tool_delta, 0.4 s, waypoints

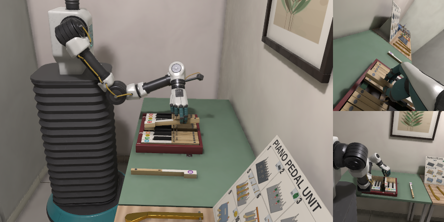R 83 566 1140, 5 100 -5, 2 -5 -100, 8, tips 15 34 124, 24 58 125, 6 58 125, -10 42 56, -22 42 51. Base. Camera 665, 1 42 91, 100 -2 0

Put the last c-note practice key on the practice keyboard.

R493494515500498508492t502513496i499494497m499494497r500500500l501499501 B500500500
